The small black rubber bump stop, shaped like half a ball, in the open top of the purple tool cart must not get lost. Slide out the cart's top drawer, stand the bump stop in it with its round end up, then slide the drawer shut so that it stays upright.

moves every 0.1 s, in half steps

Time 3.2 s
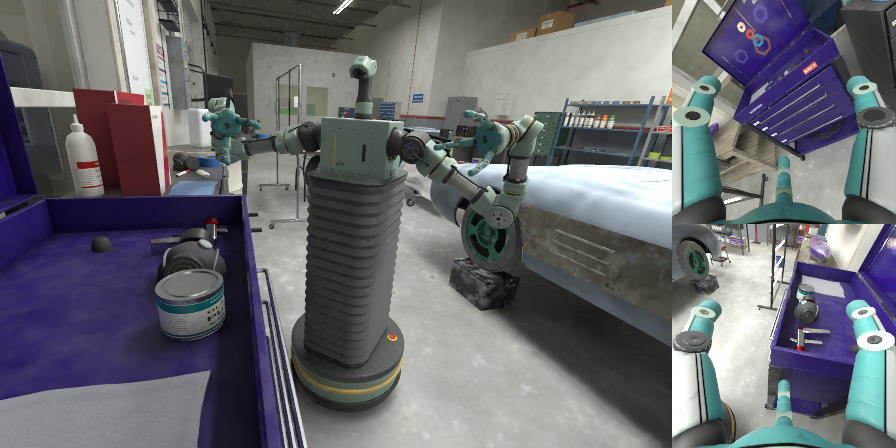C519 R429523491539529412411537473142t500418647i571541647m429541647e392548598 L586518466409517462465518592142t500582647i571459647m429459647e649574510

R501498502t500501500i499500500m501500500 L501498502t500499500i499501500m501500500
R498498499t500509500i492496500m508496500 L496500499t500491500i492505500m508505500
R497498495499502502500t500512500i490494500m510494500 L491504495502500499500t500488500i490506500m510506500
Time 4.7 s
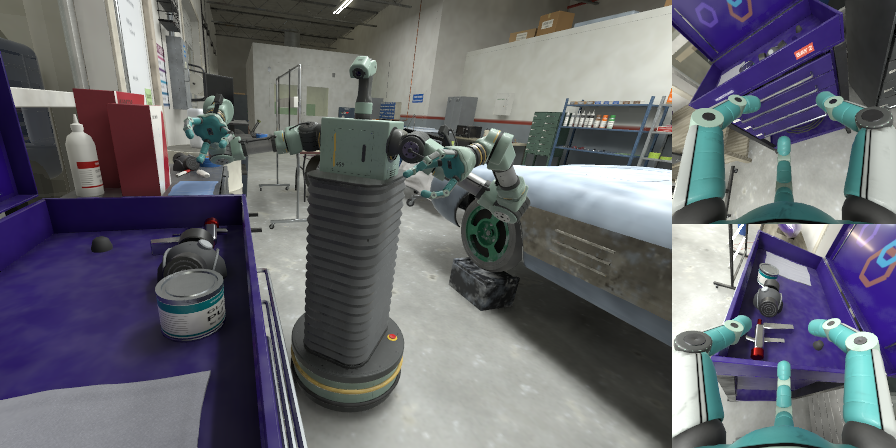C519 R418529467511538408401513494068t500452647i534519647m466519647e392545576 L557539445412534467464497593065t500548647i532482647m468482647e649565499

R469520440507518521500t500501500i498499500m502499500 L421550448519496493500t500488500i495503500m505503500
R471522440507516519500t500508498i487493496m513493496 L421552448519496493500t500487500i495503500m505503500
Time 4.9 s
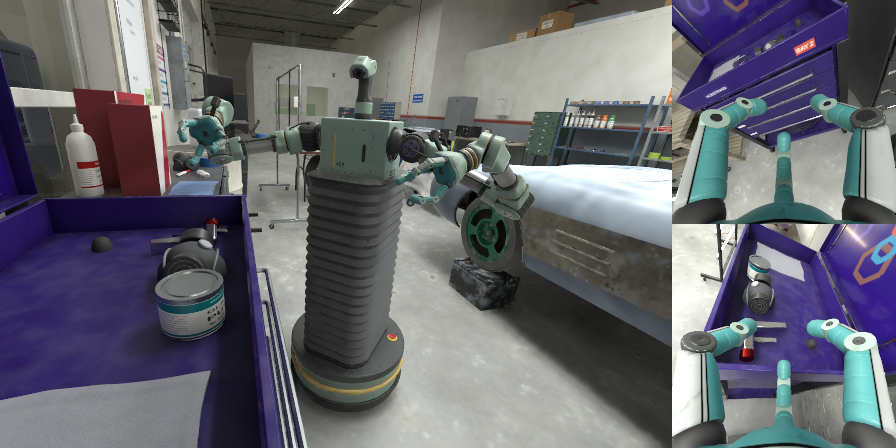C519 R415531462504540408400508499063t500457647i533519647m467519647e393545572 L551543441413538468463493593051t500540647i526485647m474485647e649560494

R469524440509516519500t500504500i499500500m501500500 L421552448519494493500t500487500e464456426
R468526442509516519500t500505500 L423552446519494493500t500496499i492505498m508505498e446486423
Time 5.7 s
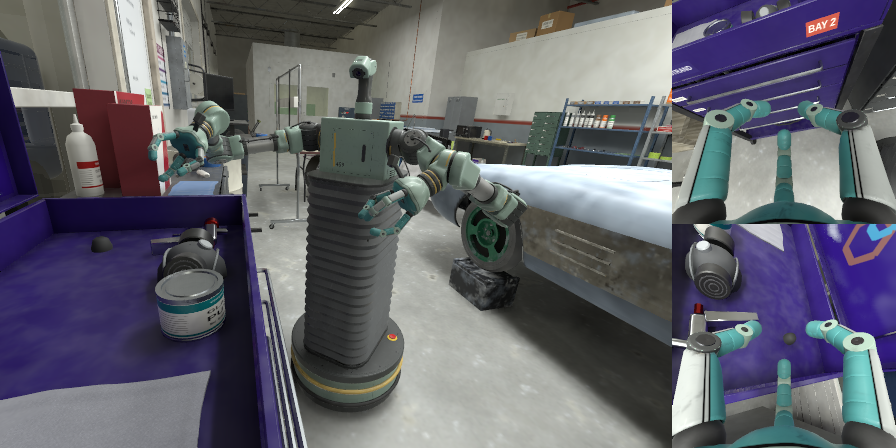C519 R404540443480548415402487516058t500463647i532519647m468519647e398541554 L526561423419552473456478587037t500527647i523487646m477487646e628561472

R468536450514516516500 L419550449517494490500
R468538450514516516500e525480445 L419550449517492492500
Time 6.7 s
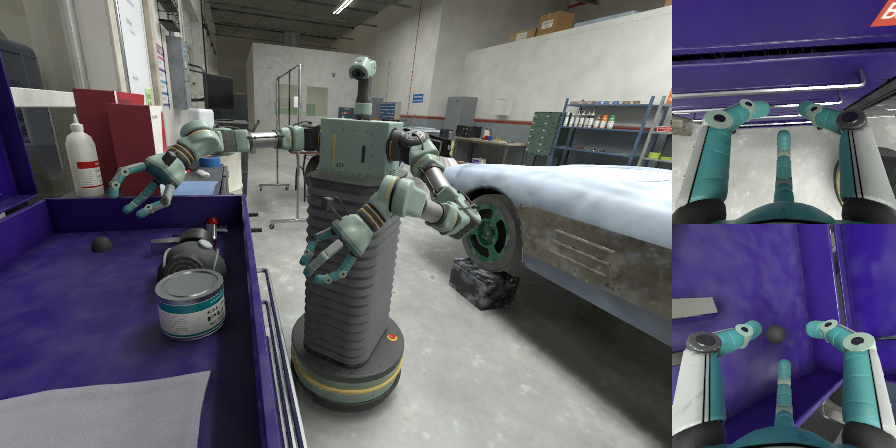C519 R391558425455558432411465529058t500463647i532519647m468519647e409531534 L497582403428566479446465577038t500527647i523486646m477486646e590565457

R483522485511508507500e531488461 L459522474505494495500e434492490
R488518492e524494471 L471518484505496497500
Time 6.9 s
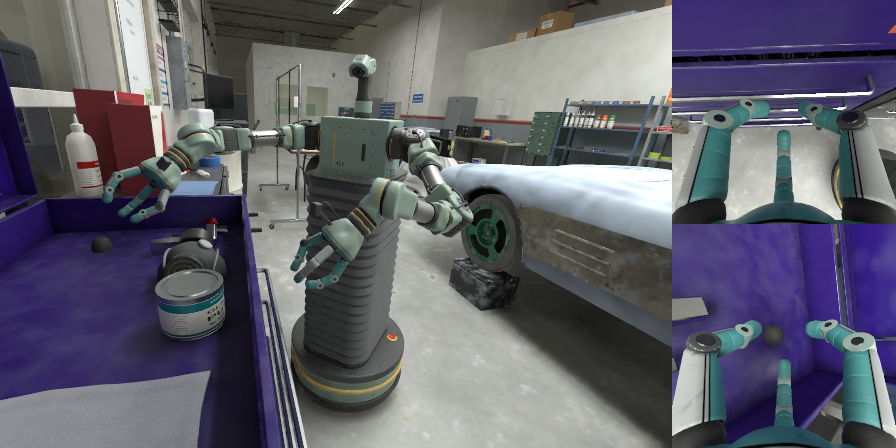C519 R388561423451559436413461531058t500463647i532519647m468519647e411530531 L492585399430569480443464574038t500527647i523486646m477486646e585563456

R495510497e516494478 L484510491
R498500499502502501500e512494485
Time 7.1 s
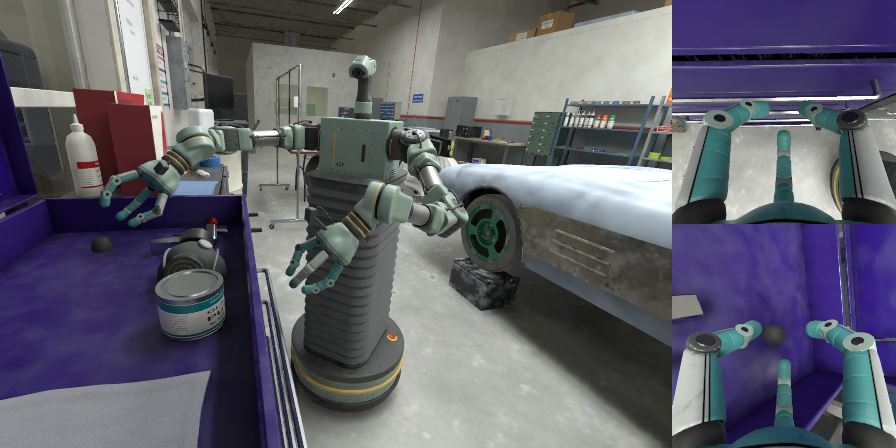C519 R387562422450560437414460531058t500463647i532519647m468519647e412529530 L490586398431569480443464573038t500527647i523486646m477486646e582564456

hold
hold
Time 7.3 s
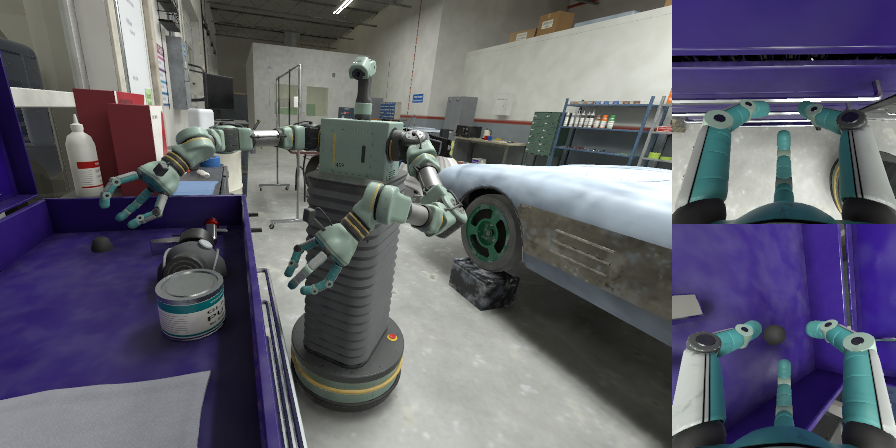C519 R387563422450560438414460531058t500463647i532519647m468519647e412529529 L490587398431569480442464573038t500527647i523486646m477486646e581564455

hold
hold
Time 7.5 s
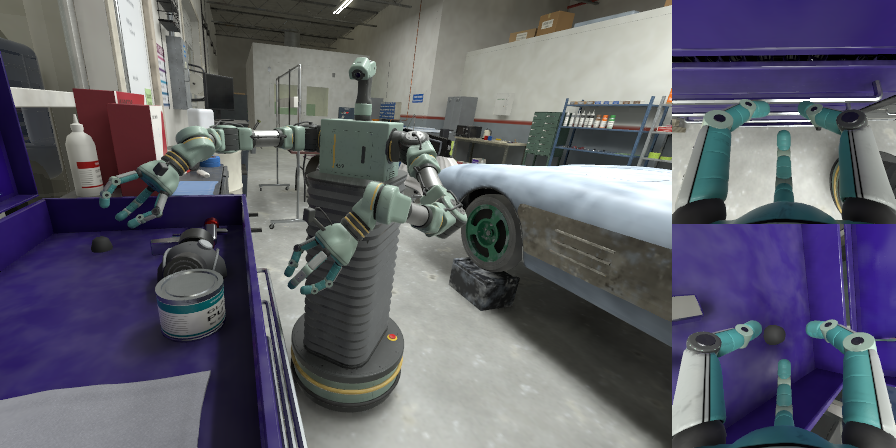C519 R387562422450560438414460531058t500463647i532519647m468519647e412528529 L490586398431569480442464573038t500527647i523486646m477486646e581564455

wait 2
R501496504 L501496504
R502496507
L501494504
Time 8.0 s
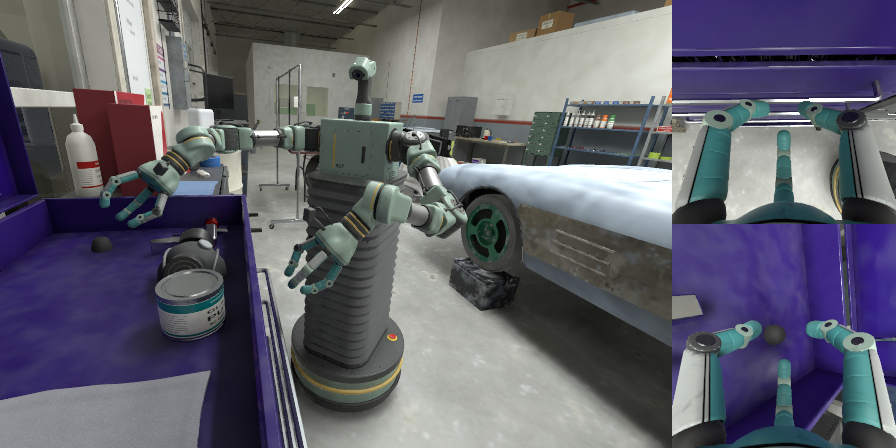C519 R388562422450560438414460531058t500463647i532519647m468519647e412528529 L490586398431569480442464573038t500527647i523486646m477486646e582564455

hold
R501496504 L501496504
hold
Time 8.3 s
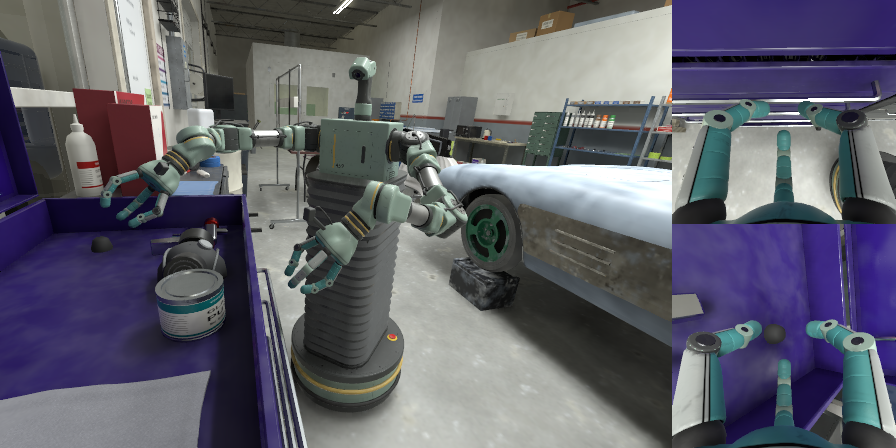C519 R388562422450560438414460531058t500463647i532519647m468519647e412528530 L490586398431569480442464573038t500527647i523486646m477486646e582564455

hold
R494502500 L496504501
R485508496501498498500e509504488 L488510499
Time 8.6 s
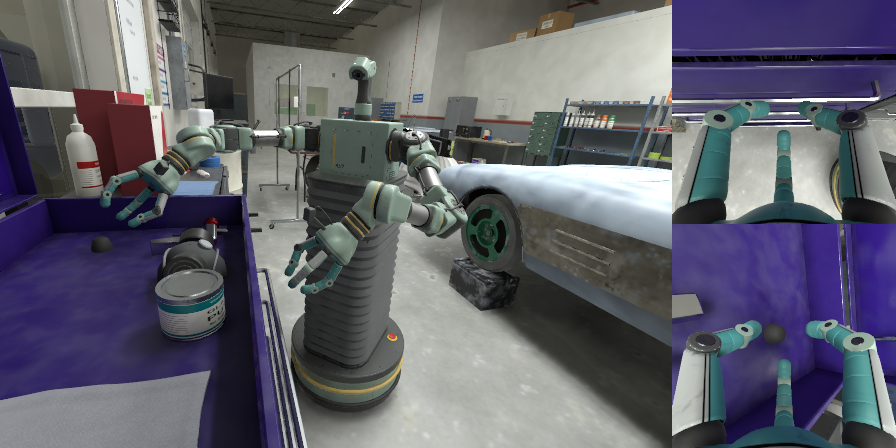C519 R388562422450560438414460531058t500463647i532519647m468519647e412528530 L490586398431569480442464573038t500527647i523486646m477486646e582564455

R470522488502496499500e518506478 L472526495
R460534481503494497500 L459540491501498498500
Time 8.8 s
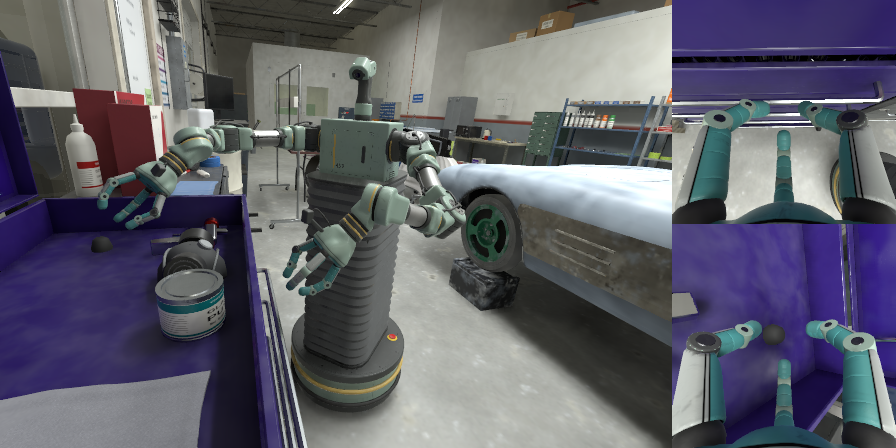C519 R386563421450561438413460530058t500463647i532519647m468519647e413528529 L488588398431569480443464573038t500527647i523486646m477486646e580565455

R455542475 L451548489
R457548476503496497500 L449550488t500495500i497502500m503502500
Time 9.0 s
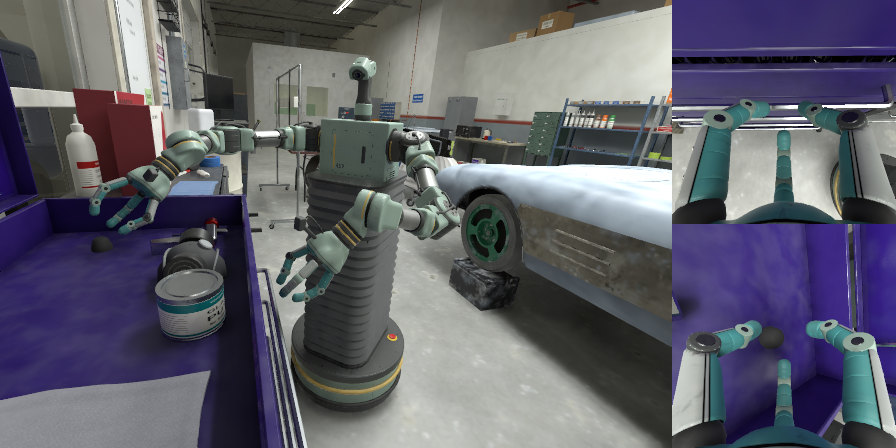C519 R382567419452562438413461529058t500463647i532519647m468519647e415530527 L485592397431570480442464573038t500527647i523486646m477486646e576566456

R466546480 L457544490t500487500i490506500m510506500
R476540487t500504500i496497500m504497500 L467536493t500487500
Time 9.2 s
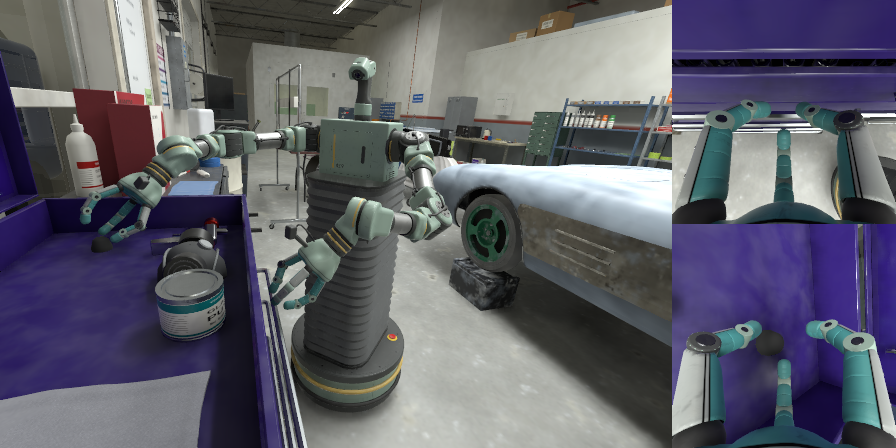C519 R379570417453563438412461528058t500463647i532519647m468519647e418532524 L482595396431570480442464573034t500524647i522487646m478487646e571566456

R488530492t500512500i489493500m511493500 L476524496t500494500i490506500m510506500
R495518497t500512500 L484516498t500496500i495503500m505503500
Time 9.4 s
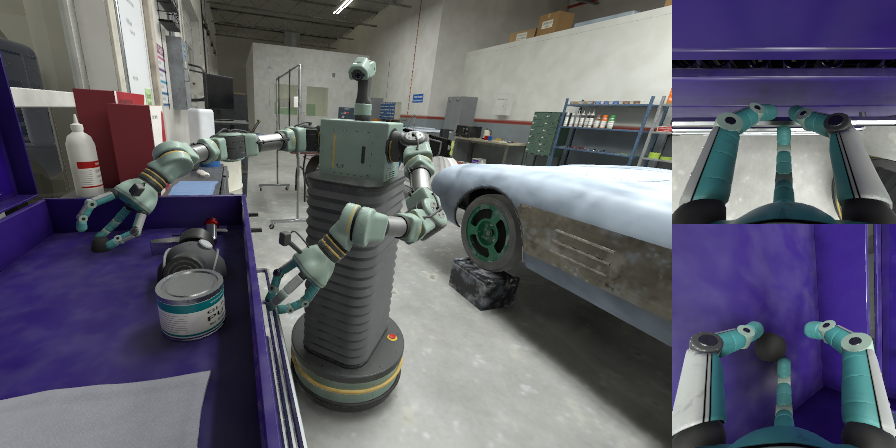C519 R377574416453563438412461527049t500467647i528516647m472516647e420534522 L479599395432570480442464573017t500515647i514492647m484491647e569567457

Rt500502500i497498499m503498499 Lt500497499i498501499m503502498
R501504502t500503498i494497497m506496497 Lt500493497i495503496m508505495
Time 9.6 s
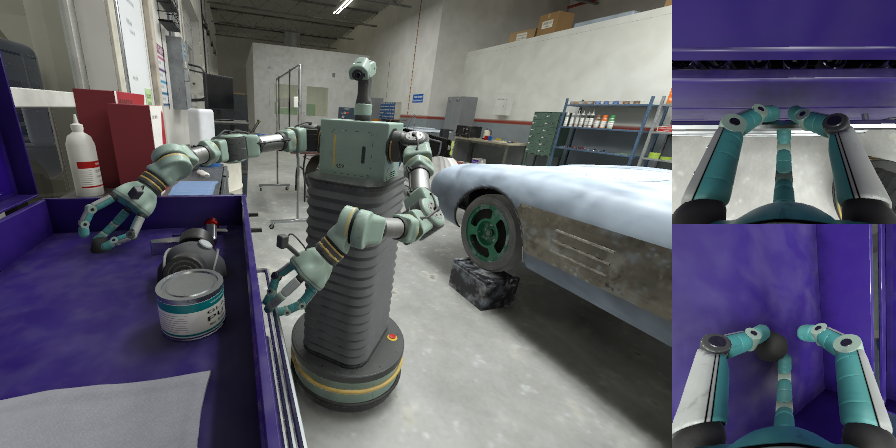C519 R377575415453563438412461527038t500473647i522513647m477514647e421535521 L478600394431570480442464573013t500513647i512493647m486492648e567567457

Rt500507496i489494494m511492494 Lt500495497i496502497m506504496
Rt500512495i486492493m514490493 Lt500496498m506504497
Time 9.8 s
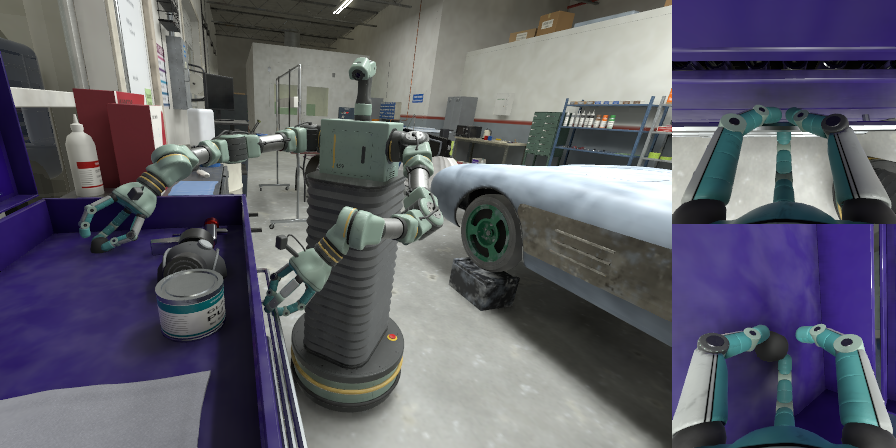C519 R377575415453563438412461527033t500473645i519511644m479514645e422535521 L477600394431570480442464573009t500511645i510495644m486492646e567567457

Rt500510496i490494495m512490494 Lt500495498i495502498m508505496
Rt500511497i494496498m511488495 Lt500493498i493504497m511506495
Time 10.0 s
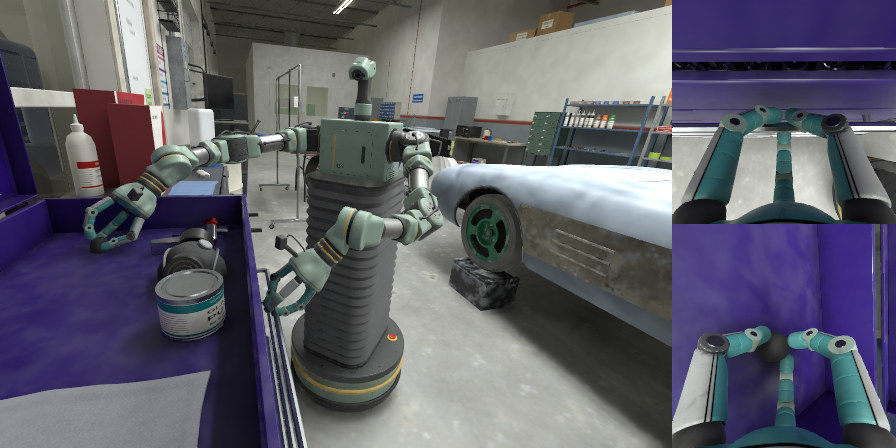C519 R377576415453563438412461527025t500475645i510506640m482515645e422535521 L477600394431570480442464573008t500510645i509495644m487492646e567567457

Rt500509498i500500501m507488496 Lt500493497i493504496m512507494
R502494509t500506499i503502503m504489498 Li494503497m511506494
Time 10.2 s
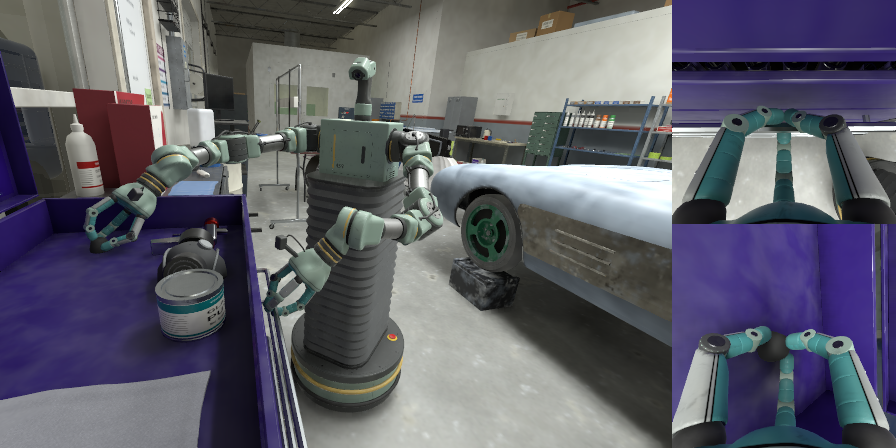C519 R377576415453563438412461527024t500475645i510506640m482515645e422535521 L477600394431570479442464573006t500508645i508496644m487492646e567567457

R502486509t500508498i501501501m506488496 L509494505498498501500t500496498i497501498m509505495
R508472510499498502500t500509497i499499500m508487495 L517492507t500497498i498500499m508505496
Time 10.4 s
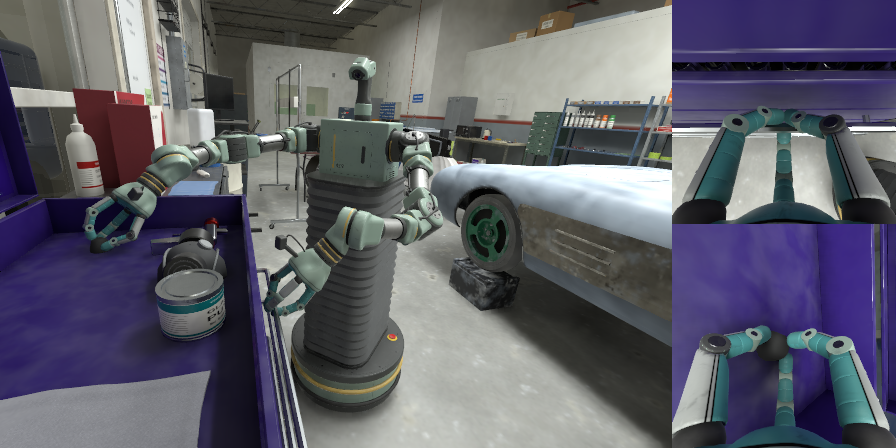C519 R377575415453563438412461527026t500474646i511507642m480514646e421535521 L477600394431570479442464573005t500508645i508497644m487492646e567567457

R523446508499496502500t500506498i503501501m504491497 L530492510
R546420506499492502500t500504498i505503502m501492498 L546492514t500497498
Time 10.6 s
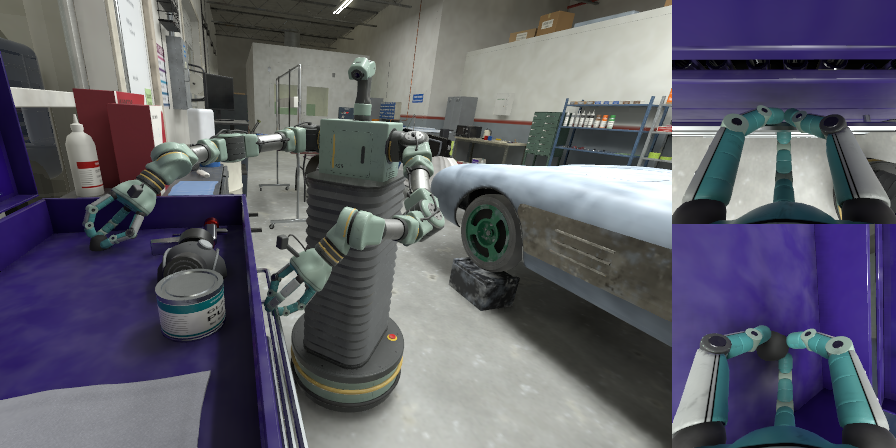C519 R377573415453563438412461527026t500474646i511506642m480514646e420533522 L478600394431569478441464573006t500509645i509497644m487492646e569568457

R574400503500488500500 L567494520
R595390503500484500500 L586494527
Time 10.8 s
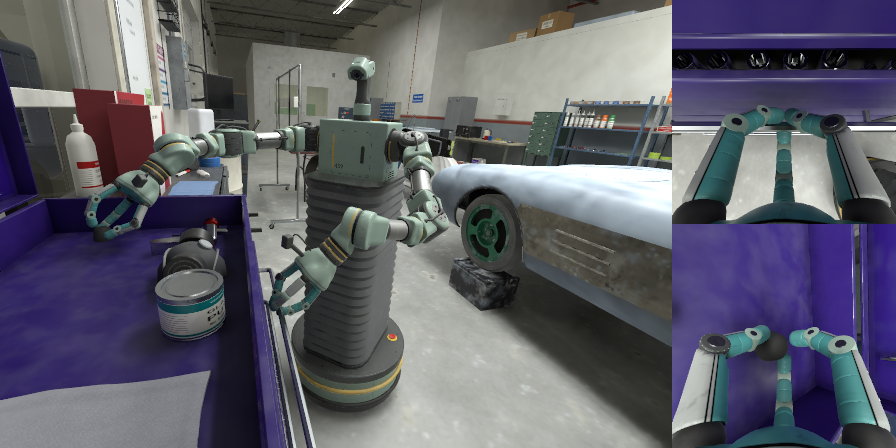C519 R381566415455563437411461524030t500473646i515508643m478513646e418529524 L481600395431569478441464573006t500509645i509497644m487493647e573569457

R612390501500480500500m504494498 L597494530m507504496
R616396500500480500500 L603494532
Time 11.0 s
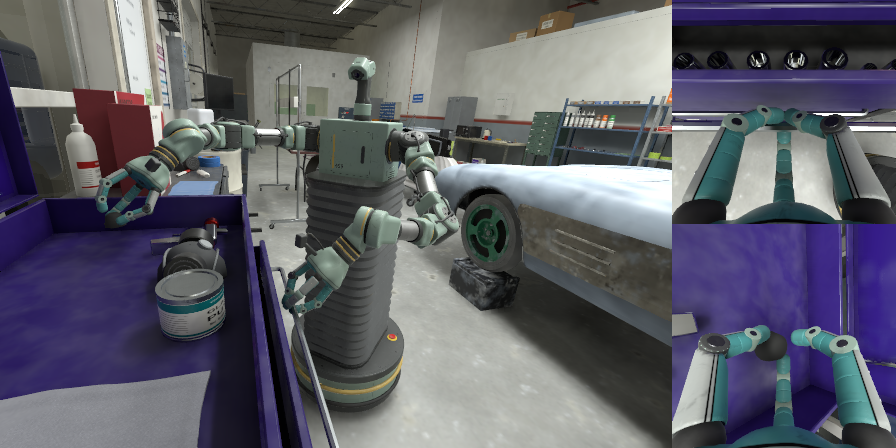C519 R389558415458563434410461520031t500473646i516509644m477512646e416524525 L488600398431569478441465572006t500509645i509497644m487492647e580571458

R623406498500478500500 L608494531t500497499e594514519
R629416498500478500500 L610494532e595512524
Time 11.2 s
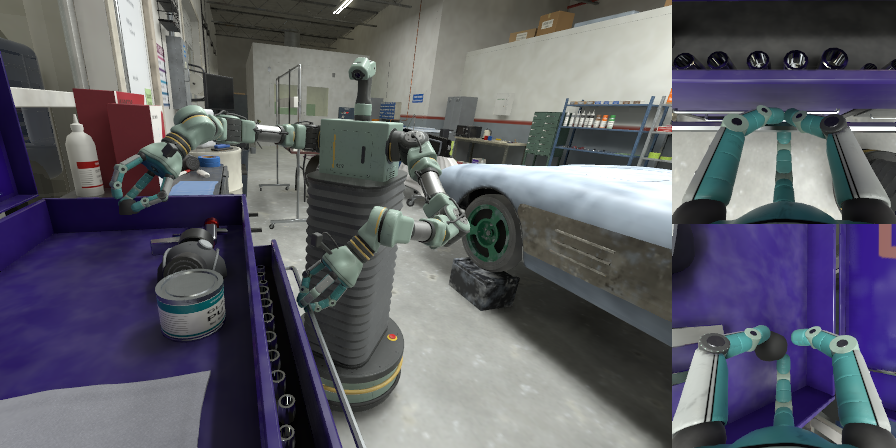C519 R398550415462562432409461515031t500473646i516509644m477512646e417519526 L496600400431569478441464573007t500509645i509497644m487492647e588572460

R637430498500476500500 L611494532
R644442497500474500500 L611494534
